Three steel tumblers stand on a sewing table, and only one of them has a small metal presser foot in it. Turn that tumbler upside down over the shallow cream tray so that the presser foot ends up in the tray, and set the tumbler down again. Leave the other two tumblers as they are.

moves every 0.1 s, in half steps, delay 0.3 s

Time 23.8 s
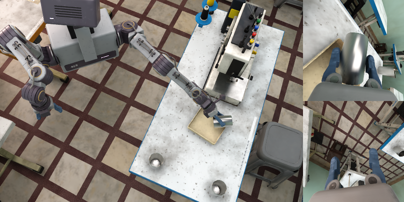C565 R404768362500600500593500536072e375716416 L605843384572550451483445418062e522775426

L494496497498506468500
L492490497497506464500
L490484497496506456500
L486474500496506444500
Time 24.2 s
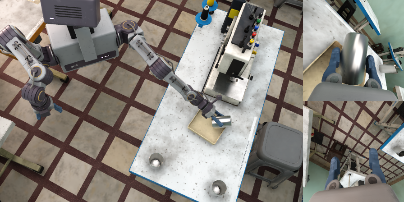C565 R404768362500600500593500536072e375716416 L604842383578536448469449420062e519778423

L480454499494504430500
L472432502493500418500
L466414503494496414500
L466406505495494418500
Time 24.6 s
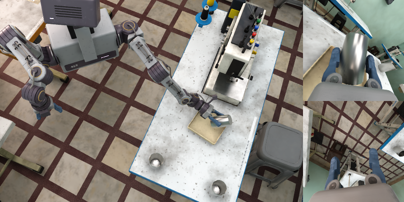C565 R404768362500600500593500536072e375716416 L602838383583511445453459422062e517785422

L472416504495492432500e507546519
L480434505495492450500e508536517
L491460505496494470500e504524512
L496480503
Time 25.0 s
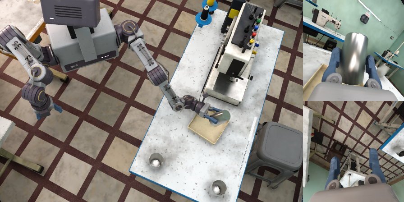C565 R404768362500600500593500536072e376716416 L596823383579469447441483421062e517795424

hold
L500498500500500498500
hold
hold
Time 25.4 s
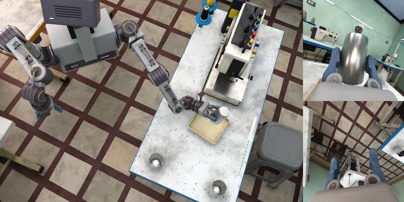C565 R404768362500600500593500536072e375716416 L595819384577461449441488420062e517798426

L500500498502502512500
L497502496502506530500
L490504489504508558500
L482506488506510584500
L472506490506506604500
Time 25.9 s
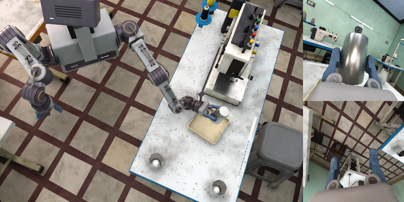C565 R404768362500600500593500536072e375716416 L595819384577463448440486421062e517794424

L463508493510498614500e437314495
L453510492510492618500
L440512486508486620500
L426512478502478619500
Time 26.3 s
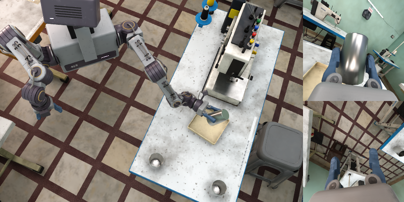C565 R404768362500600500593500536072e375716416 L592820381582503443449461423062e509766419

L420510473496468616500
L415508467486454605500
L412508466474442592500
L408508462460430576500
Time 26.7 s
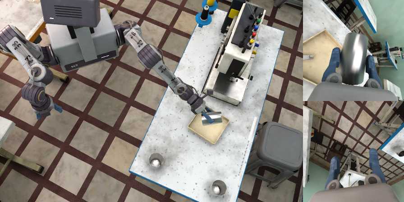C565 R404768362500600500593500536072e375716416 L581823379564562454498442419062e507747425

L405510459446422562500
L403512457436418549500
L401514455429420544500
L399516453425424541500
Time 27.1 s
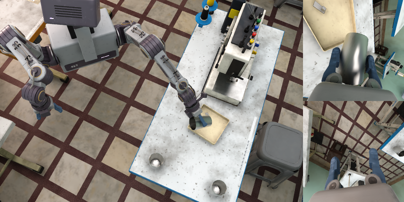C565 R404768362500600500593500536072e375716416 L566824373545579459554439441062e508741430

L396520452423430543500
L392526452421434545500
L392530452422438547500
L390538453422440551500
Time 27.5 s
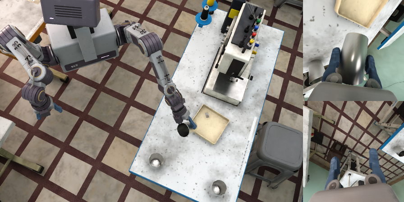C565 R404768362500600500593500536072e375716416 L551826367547573450581442491062e506741429

L394546452426446553500e494566458
L403558459443460542500
L419566467462472530500
L440566478480486517500
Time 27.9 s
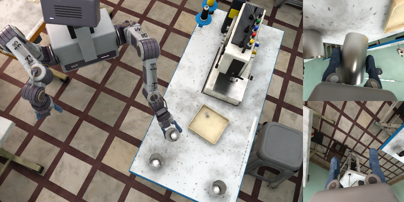C565 R404768362500600500593500536072e375716416 L533832359549560437587474542062e504748423

L462560485
L481546493
L494530497
L498516500
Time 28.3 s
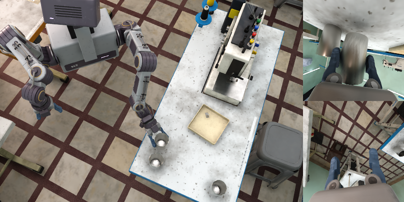C565 R404768362500600500593500536072e375716416 L520843353550554432581500559062e501760417

hold
L500502500
hold
hold
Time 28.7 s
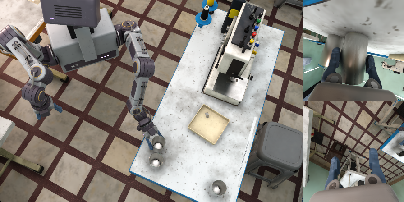C565 R404768362500600500593500536072e375716416 L519847352549554432581500559062e500764416

L500502500500500500510
hold
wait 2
L500500500
hold
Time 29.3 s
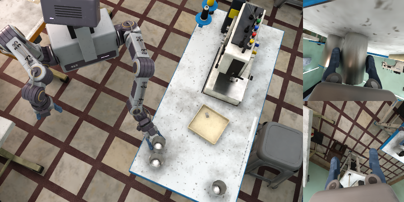C565 R404768362500600500593500536072e375716416 L519847352549554432581500559066e500764416

L498498502
L493492509
L485482520
L469464541
L458444558
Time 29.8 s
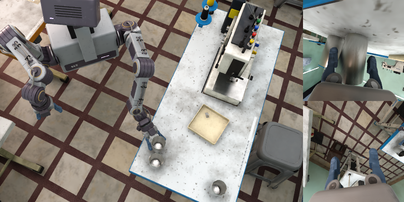C565 R404768362500600500593500536072e375716416 L518847353549554432581500559072e500764416

L449428570
L447416570
L450406565
L456402559
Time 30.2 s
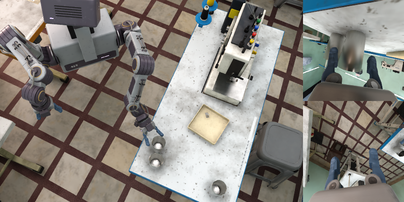C565 R404768362500600500593500536072e375716416 L513841360549555432581500559072e499755418

L468414545
L478434531
L490460516
L495480507
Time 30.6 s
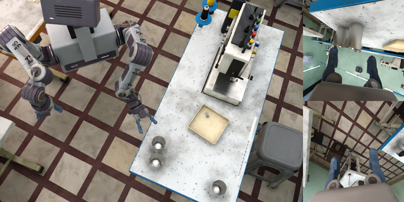C565 R404768362500600500593500536072e375716416 L505824372549555432581500558072e496742424

hold
hold
hold
hold
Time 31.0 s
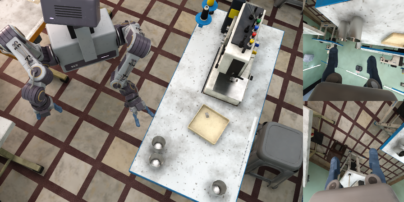C565 R404768362500600500593500536072e375716416 L503819374549555432581500559072e495738427

hold
hold
hold
hold
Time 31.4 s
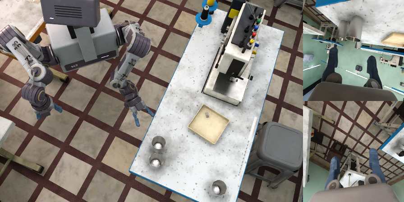C565 R404768362500600500593500536072e375716416 L503819374549554432581500559072e495738427

hold
hold
hold
hold
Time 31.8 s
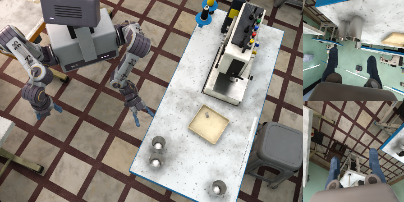C565 R404768362500600500593500536072e375716416 L503819374549554432581500559072e495738427

done
